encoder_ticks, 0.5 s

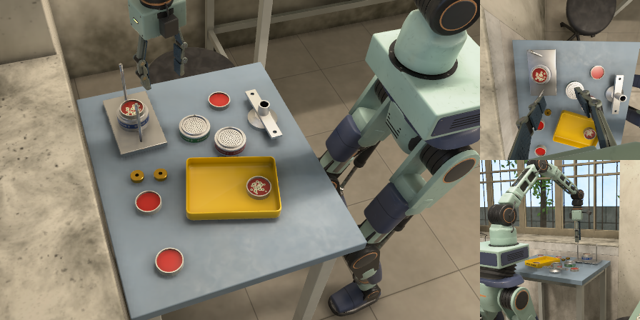R joints 9 39 -7 83 5 57 55, 582 -140 178, 0 -1 -100, -95 -31 0, 71. Torso joints 404. Base. Camera 733 699 929, -24 -58 -78, -95 32 5
2155,2495,1968,2995,2105,2702,2669,71,404,0,0,2048

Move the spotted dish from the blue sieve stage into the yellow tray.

2184,2677,1971,2746,2117,2767,2657,71,404,0,0,2048
